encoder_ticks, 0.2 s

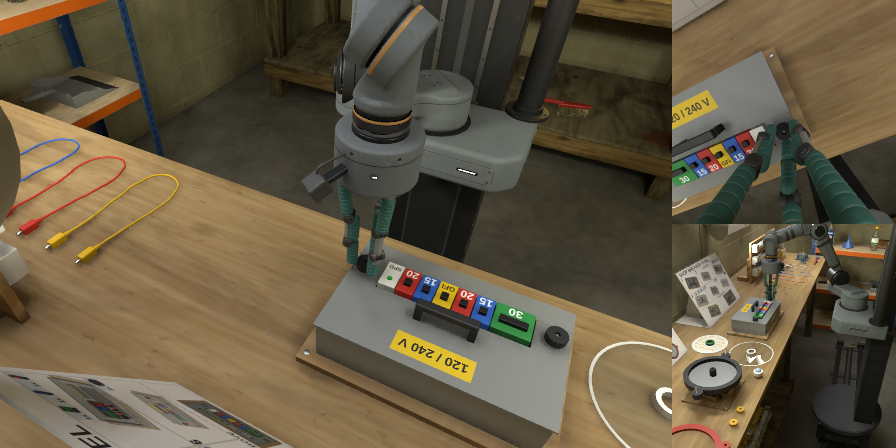R joints 47 -72 23 88 -23 82 164, 505 46 944, 0 0 -100, 31 -95 0, 24. Torso joints 661. Camera 933 198 1401, -68 -32 -66, -45 89 3
2582,1224,2304,3053,1781,2977,3917,24,661

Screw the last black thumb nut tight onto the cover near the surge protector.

2582,1225,2304,3051,1780,2979,3916,34,661
